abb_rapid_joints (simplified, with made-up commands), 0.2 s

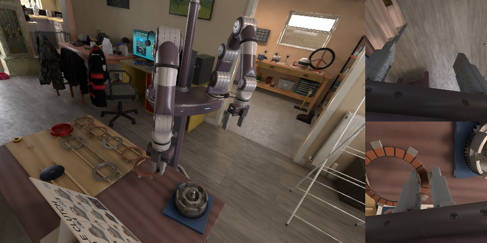R joints 20 25 31 101 1 22 26, 398 -312 134, 1 0 -100, 74 67 1, 21. L joints -17 3 24 121 0 31 17, 333 108 238, 0 0 -100, 0 100 0, 94. Torso joints 788. Base. Camera 841 -518 665, -73 46 -51, 45 88 15
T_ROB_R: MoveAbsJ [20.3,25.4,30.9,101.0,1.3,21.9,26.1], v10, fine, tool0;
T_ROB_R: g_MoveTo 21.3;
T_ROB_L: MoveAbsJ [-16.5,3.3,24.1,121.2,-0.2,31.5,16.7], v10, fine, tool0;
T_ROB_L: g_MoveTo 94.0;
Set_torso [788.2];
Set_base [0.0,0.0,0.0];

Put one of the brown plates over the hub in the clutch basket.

T_ROB_R: MoveAbsJ [13.2,29.4,28.0,95.2,0.8,26.7,34.7], v300, fine, tool0;
T_ROB_R: g_MoveTo 0.3;
T_ROB_L: MoveAbsJ [-16.5,3.3,24.1,121.2,-0.1,31.5,16.6], v10, fine, tool0;
